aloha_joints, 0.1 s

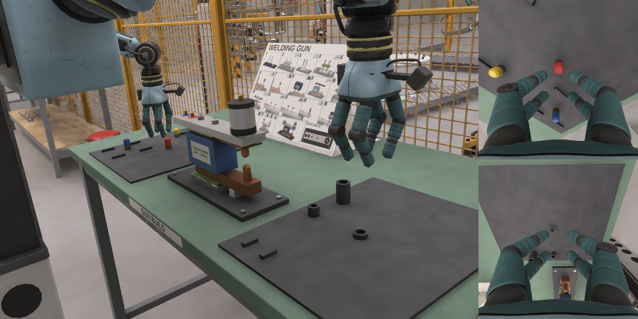R joints 59 93 -69 123 -94 80 31, 361 -384 166, 0 0 -100, -100 0 0, 26, tips 19 -21 131, 19 21 131, -19 21 131, -19 -21 131. L joints 75 84 -103 113 -104 65 -102, 369 380 59, 0 0 -100, -71 -71 0, 31, tips 19 24 131, 19 -24 131, -19 -24 131, -19 23 131. Torso joints 805. Base. Camera -129 -778 381, 52 79 -33, 81 -58 -9
[1.304, 1.460, -1.802, 1.980, -1.816, 1.131, -1.779, 0.28, 0.019, 0.024, 0.131, 0.019, -0.024, 0.131, -0.019, -0.024, 0.131, -0.019, 0.023, 0.131, 1.030, 1.625, -1.212, 2.143, -1.646, 1.398, 0.534, 0.23, 0.019, -0.021, 0.131, 0.019, 0.021, 0.131, -0.019, 0.021, 0.131, -0.019, -0.021, 0.131, 0.805, 0.000, 0.000, 0.000]

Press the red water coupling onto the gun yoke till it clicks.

[1.271, 1.429, -1.819, 1.944, -1.835, 1.085, -1.772, 0.28, 0.019, 0.023, 0.130, 0.019, -0.023, 0.131, -0.019, -0.023, 0.131, -0.019, 0.023, 0.131, 1.030, 1.624, -1.212, 2.143, -1.646, 1.398, 0.534, 0.24, 0.019, -0.021, 0.131, 0.019, 0.022, 0.131, -0.019, 0.021, 0.131, -0.019, -0.021, 0.131, 0.805, 0.000, 0.000, 0.000]
